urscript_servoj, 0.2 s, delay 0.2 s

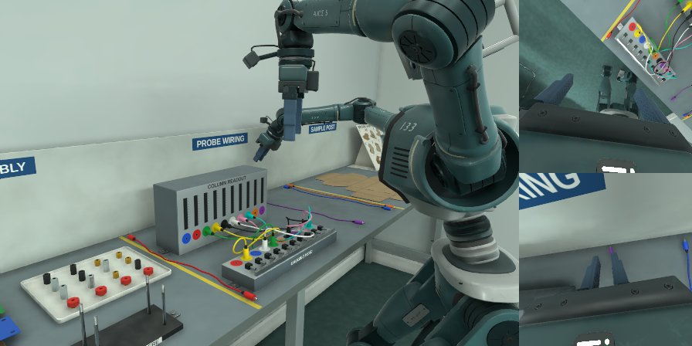R joints 119 68 -124 83 -102 57 -135, 577 -514 186, 52 -22 -82, -42 -91 -2, 21. L joints 151 44 -119 105 134 -97 53, 362 206 377, 0 0 -100, 0 -100 0, 110. Torso joints 357. Base. Camera 288 905 450, 19 -96 -22, -98 -20 1
servoj([2.0692, 1.1818, -2.1683, 1.4538, -1.7760, 0.9872, -2.3604]) # right
rq_move(207) # right
servoj([2.6366, 0.7710, -2.0697, 1.8345, 2.3336, -1.7009, 0.9218]) # left
rq_move(0) # left
set_torso([0.357])
set_base([0.000, 0.000, 0.0000])

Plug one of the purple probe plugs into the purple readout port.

servoj([1.7687, 1.0558, -2.1750, 1.2330, -1.7612, 0.7062, -2.3428]) # right
